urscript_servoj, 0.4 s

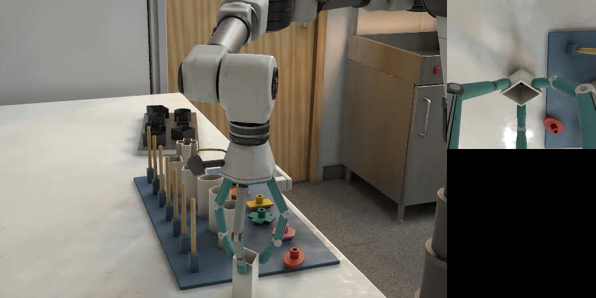R joints 88 0 -103 56 -85 78 2, 576 134 938, 0 -1 -100, -58 -82 0, 39, tips 0 -26 199, 22 12 199, -23 13 199. Torso joints 441. Base. Camera 903 893 1425, -33 -88 -34, -94 35 0
servoj([1.5311, 0.0011, -1.8021, 0.9859, -1.4895, 1.3554, 0.0277])
rq_move(198)
set_thumb([0.000, -0.026, 0.199])
set_index([0.022, 0.012, 0.199])
set_middle([-0.023, 0.013, 0.199])
set_torso([0.441])
set_base([0.000, 0.000, 0.0000])

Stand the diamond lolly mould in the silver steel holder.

servoj([1.6090, 0.0434, -1.7653, 1.0540, -1.4548, 1.4212, 0.0355])
rq_move(221)
set_thumb([0.000, -0.019, 0.197])
set_index([0.014, 0.008, 0.197])
set_middle([-0.014, 0.007, 0.197])
